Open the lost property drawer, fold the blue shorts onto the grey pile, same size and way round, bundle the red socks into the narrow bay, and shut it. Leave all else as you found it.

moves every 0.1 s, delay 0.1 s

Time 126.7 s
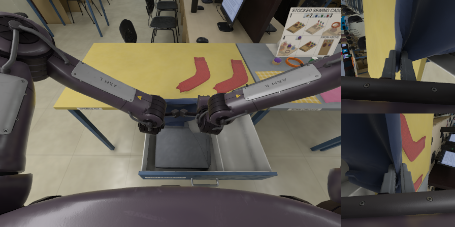C556 R535625352501550587500413550007e591532298 L485625352501550587500587450007e432535307 E500555

R500509490 L500510489
R499511491 L500511490
R499513492 L500512492
R499514493 L499514493
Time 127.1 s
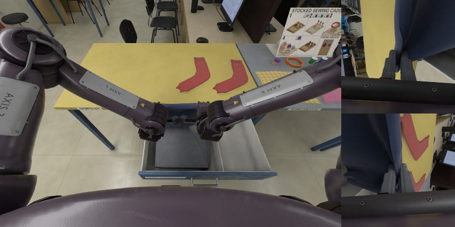C556 R535630348501550587500413550007e589535300 L485630348501550587500587450007e433541308 E500555

R499513495 L499514494
R500512496 L500513495e508507502
R500512494 L500512495e508506502
R500511494 L500511494e505508502
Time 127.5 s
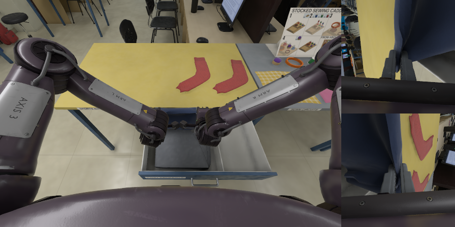C556 R535636346501550587500413550007e585537302 L485636346501549587500587451007e436546309 E500555

R499509493 L500509491e500512501
R499508490500500500500 L500508489500500500500e496515500
R499507486499500500500 L500507487499500500500e489519497
R500505485498500500500 L499505485e484524496
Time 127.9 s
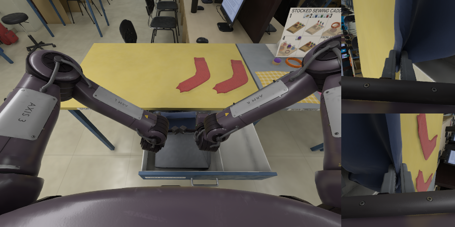C556 R535640342501550586500414550007e584541304 L485641342501550586500586450007e433553309 E500555

R500504484 L500503483499500500500e481528493
R499503483499500500500 L500503482499500500500e479530490
R499503483499500500500 L500503482499500500500e480531488
R500503483498500500500 L500503482499500500500e483528488
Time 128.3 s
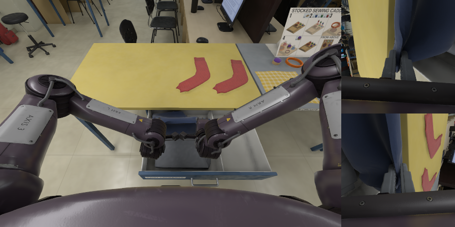C556 R535642335501553585501415553007e587545303 L485643335501553585499585447007e423568304 E500555

R500503484 L500503483499500500500e486522488
R500503486499500500500 L500503484499500500500
R499502487498500500500 L501502486498500500500
R499503487498500500500 L500502488
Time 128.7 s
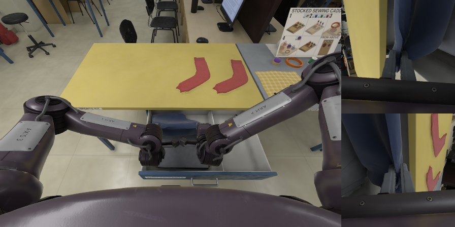C556 R535644329501555583501417555007e590549302 L485644329501555583499583445007e416578299 E500555

R500503488499500500500 L500502488499500500500e494505495
R500503490499500500500 L500502489
R500501494 L500501493499500500500
hold
